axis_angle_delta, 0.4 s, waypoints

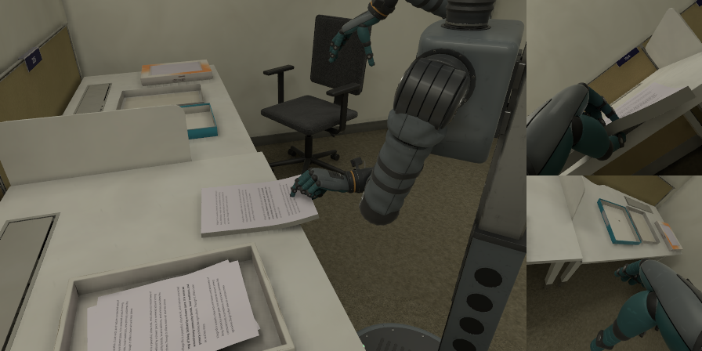R 358 -282 1078, 0 0 -100, 100 0 0, 96, tips 15 -12 123, 21 106 124, 4 106 125, -13 107 122, -28 104 102. L 375 12 776, 60 44 -66, -54 -39 -75, 6, tips 15 -31 123, 16 -61 124, 7 -43 72, -10 -40 64, -21 -39 58. Camera -34 809 1369, 47 -72 -51, -85 -53 -3

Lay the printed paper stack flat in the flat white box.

right position: 0.0 0.0 0.0; rotation: -0.78 -0.59 -0.21 0.1; thumb: 0.0 0.0 0.0
left position: 1.2 1.0 3.8; rotation: -0.40 0.87 0.28 0.1; gripper: 0.0; thumb: 0.5 -3.9 -1.9; index: 0.7 3.4 -1.9; middle: 0.0 0.0 -0.4; ring: 0.0 0.0 -0.5; little: 0.1 -0.2 -0.4
